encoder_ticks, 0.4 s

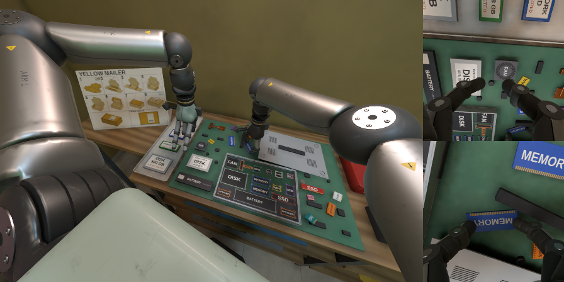R joints 101 -18 -120 46 -72 31 114, 600 104 28, 0 1 -100, 74 67 0, 47, tips 0 -32 145, 23 102 129, 0 33 147, -23 102 129. L joints 136 58 -128 120 -81 20 -23, 447 332 134, 0 0 -100, 98 20 0, 21, tips 0 20 145, 23 -102 130, 0 -18 146, -23 -102 130. Torso joints 626. Base. Head 30 48. Camera 123 42 551, 58 34 -74, 50 -86 0
3196,1839,687,2566,1227,2396,3345,47,0,-32,145,23,102,129,0,33,147,-23,102,129,3591,2708,587,3411,1131,2280,1791,21,0,20,145,23,-102,130,0,-18,146,-23,-102,130,626,0,0,2048,2392,2591

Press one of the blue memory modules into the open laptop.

3195,1838,686,2564,1228,2396,3345,32,0,-28,144,23,95,135,0,25,146,-23,95,135,3592,2708,587,3411,1131,2280,1791,20,0,20,145,23,-104,129,0,-18,147,-23,-104,129,626,0,0,2048,2392,2591
